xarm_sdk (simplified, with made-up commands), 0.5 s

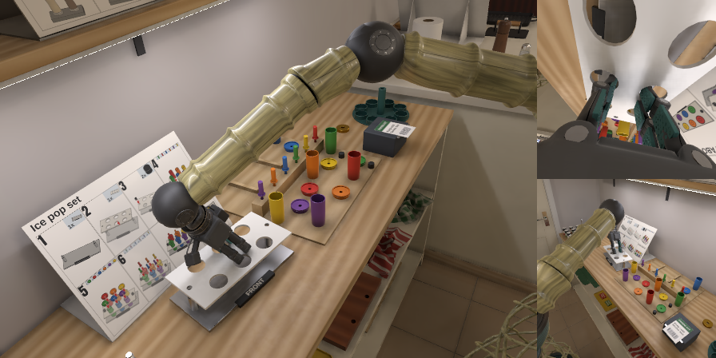R 830 99 949, -20 -45 -87, 91 -41 0, 39. Base. Camera 493 711 1616, 29 -76 -58, -95 -30 -8
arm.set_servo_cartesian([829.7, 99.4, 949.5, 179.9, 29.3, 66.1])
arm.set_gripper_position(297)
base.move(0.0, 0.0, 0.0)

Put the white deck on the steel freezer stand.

arm.set_servo_cartesian([830.3, 99.2, 937.7, 179.9, 29.3, 66.0])
arm.set_gripper_position(0)
